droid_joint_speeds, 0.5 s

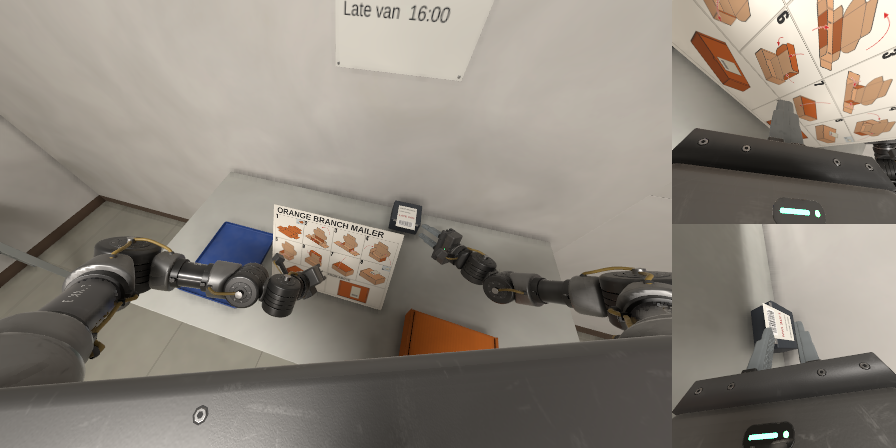R joints 36 56 -97 84 39 1 -6, 557 -356 943, 86 42 -29, 38 -15 91, 29. L joints 54 26 -109 119 -5 -70 139, 418 35 959, 57 -34 -75, 15 -85 50, 0. Torso joints 930. Base. Head -4 54. Camera 123 -5 1616, 59 -4 -81, -7 -100 0

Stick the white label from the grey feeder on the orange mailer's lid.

[-0.11, -0.17, 0.04, -0.28, 0.17, 0.11, -0.07, 0.74, 0.00, 0.00, 0.00, 0.00, -0.01, 0.00, 0.00, 1.00, 0.000, 0.000, 0.000, 0.000, 0.00, 0.00]
